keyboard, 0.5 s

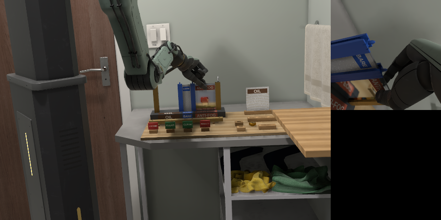R 151 289 1695, 64 76 3, 16 -18 97, 6, tips 19 37 149, 21 74 150, 8 51 86, -13 49 78. Base. Camera 444, -2 23 97, 100 7 0

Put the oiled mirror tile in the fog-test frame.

> a8 r20 s1 z13 thumb 0 -10 0 index -2 9 0 middle 0 1 2 ring 0 -1 1
